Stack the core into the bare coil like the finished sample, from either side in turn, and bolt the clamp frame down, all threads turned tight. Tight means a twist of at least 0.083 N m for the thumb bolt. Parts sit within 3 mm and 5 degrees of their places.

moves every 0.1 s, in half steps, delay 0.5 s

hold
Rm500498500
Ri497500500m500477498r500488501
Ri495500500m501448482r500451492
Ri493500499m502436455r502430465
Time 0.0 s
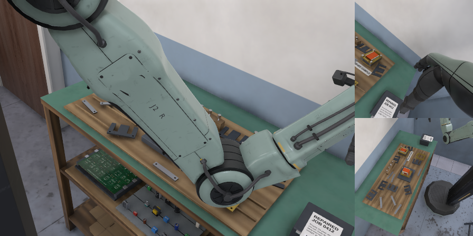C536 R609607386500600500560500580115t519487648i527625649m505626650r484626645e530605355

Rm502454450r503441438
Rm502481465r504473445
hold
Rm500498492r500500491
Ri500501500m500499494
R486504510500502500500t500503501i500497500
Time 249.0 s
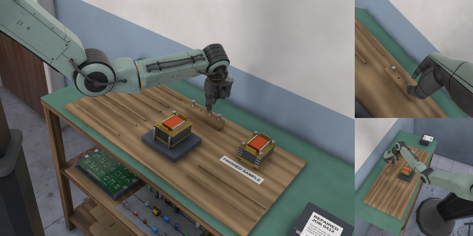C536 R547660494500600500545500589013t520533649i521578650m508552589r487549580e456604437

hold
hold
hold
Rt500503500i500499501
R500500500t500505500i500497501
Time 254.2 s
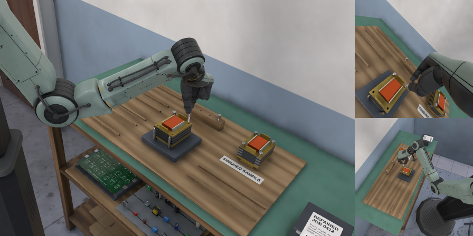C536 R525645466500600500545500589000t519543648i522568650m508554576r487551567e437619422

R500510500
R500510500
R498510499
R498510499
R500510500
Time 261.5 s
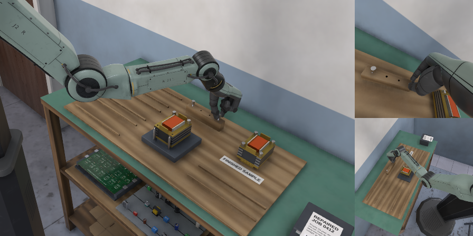C536 R554666488500600500583500555000t519544648i521569650m508553579r487550571e451609436

R439454444
R430462434
R423464430
R420466427
R417472425
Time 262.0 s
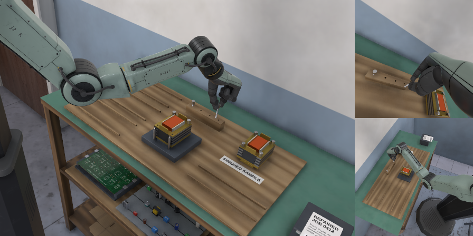C536 R549653484501600500583499555000t519544648i521569650m508554576r487551568e448611435

R419482425
R425496429
R437506443
R459514464
R478514481
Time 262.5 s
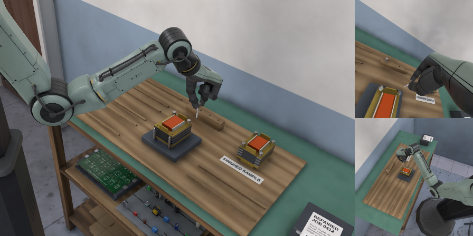C536 R529642466502600501583498555000t519544648i521569650m508554576r487551567e432621425

R492508492
R499504498
hold
hold
hold
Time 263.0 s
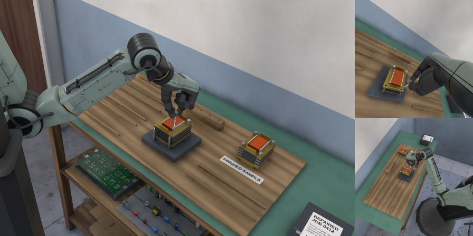C536 R512642451501600501583499555000t519544648i521569650m508554576r487551567e416627418

R500504500
R501508502
R501510502
R501510502
R500510500
R500510500
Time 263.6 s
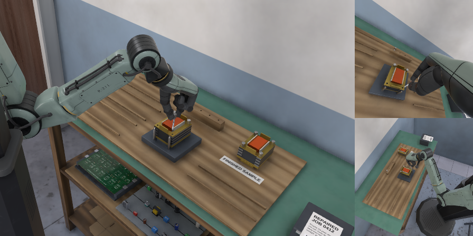C536 R512643451500600500583500555000t519544648i521569650m508554576r487551567e415627418

R500510500
R500510500
R502510499
R500510500
R500510500
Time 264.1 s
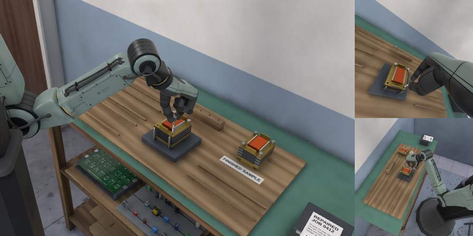C536 R512645451500600500583500555000t519544648i521569650m508554576r487551567e414627418

R500510500
R500510500t504519494i504480492
R500510500
R500510500
R498510501
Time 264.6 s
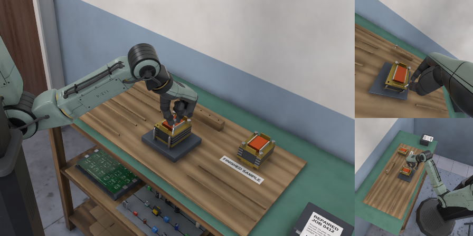C536 R512648451500600500583500555000t519544648i521569650m508554576r487551567e413628418

R498510501
R500512500
R500512500
R500510500
R500508500
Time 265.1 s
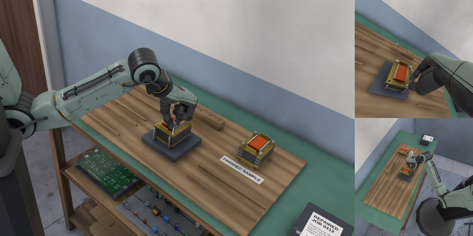C536 R512651451500600500583500555000t520544649i523569650m508554576r487551567e412628417

R500510500
R500510500
R500510500
R500512500
R501512502
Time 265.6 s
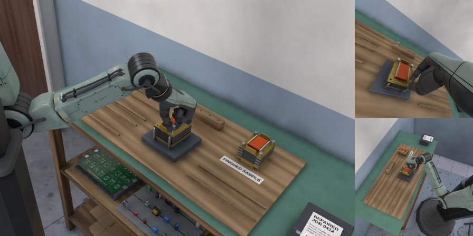C536 R512654451500600500583500555000t520544649i523569650m508554576r487551567e410628417

R501508502
Rt505519493
R502502501
Ri501483493
hold
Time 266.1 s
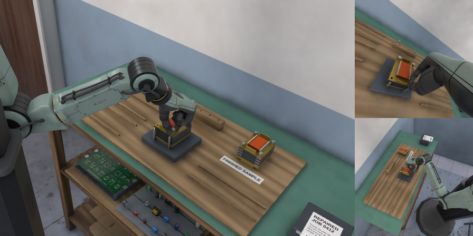C536 R512657451500600500583500555000t520544649i523569650m508554576r487551567e409628417

hold
Rt502515495i502489496
R501502502t500504499i501497499
Rt499500500i500501500
R500504500t499500500
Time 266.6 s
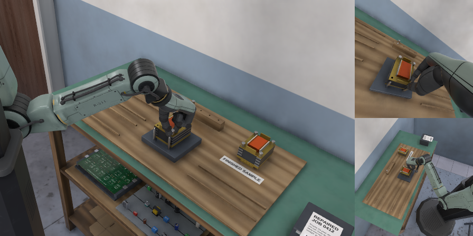C536 R512658451500600500583500555000t521542649i522567649m508554576r487551567e409628417

Rt500500499i500501500
Ri500502500
R500502500t500498499i499505500
R500492500t499494500i498511501m500500502r500499504
R501480504t499492500i498514501m500500505r500499506
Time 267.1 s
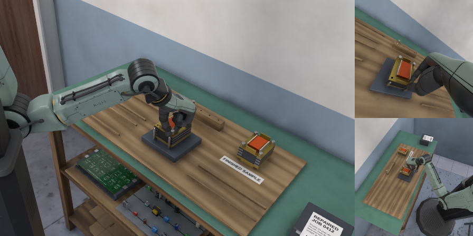C536 R512658451501600500583499555002t521539650i522567649m508554576r487551567e409628417

R507468519500496500500t499496500i499508501m500499505r500499506
R513462540500490500500i500501500m500499508r500499507
R523472570500482500500t499501500m500500505r500499506
R532488595501474502500t499501500m499502504r500499505
R536496608500472500500m499500503
R537500612500472500500m500500503
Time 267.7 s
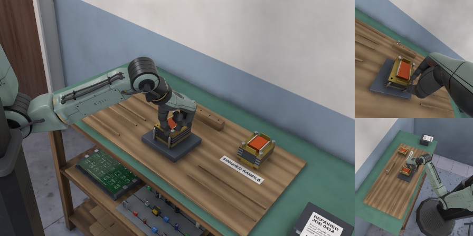C536 R512656451500600500583500555013t521534649i521577650m508554578r487550571e410628417

R537508610502470499500
R535518606502470499500m500500502
R534530601501474498500
R530536593501476498500m500499501
R523532575502480499500
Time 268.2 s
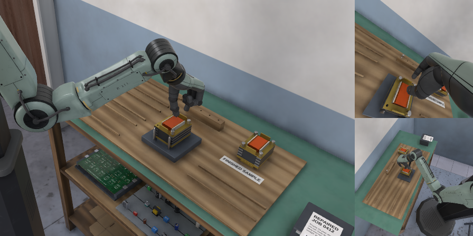C536 R519651472500600500571500570014t519533649i521579650m508554586r487549579e424624424

R516522552504486499500
R509512525503494497500
R502504508
hold
hold
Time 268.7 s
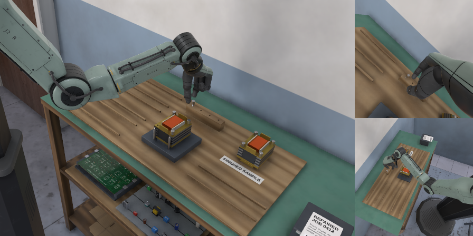C536 R529657500499600499550501586014t519533649i521579650m508553589r487549579e442614437

R502512499
R500522500
R499524498
R498524499
R500518500
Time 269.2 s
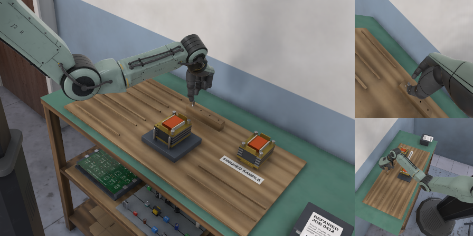C536 R531660508500600500545500589013t519533649i521579650m508552589r487549579e446611441

R500510500
R500504500
hold
hold
hold
